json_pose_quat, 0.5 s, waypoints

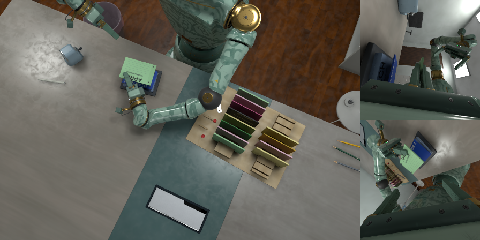R 415 -189 985, -12 62 -77, -28 -77 -57, 110. L 501 -80 857, -51 -86 5, -7 10 99, 4. Base. Camera 765 429 1991, -20 -17 -96, -59 81 -2
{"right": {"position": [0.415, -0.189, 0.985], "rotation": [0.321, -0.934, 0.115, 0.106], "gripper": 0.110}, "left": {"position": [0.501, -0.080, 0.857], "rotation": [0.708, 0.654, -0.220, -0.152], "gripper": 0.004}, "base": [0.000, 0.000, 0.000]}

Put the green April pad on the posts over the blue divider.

{"right": {"position": [0.415, -0.189, 0.986]}, "left": {"position": [0.501, -0.079, 0.828], "gripper": 0.000}}
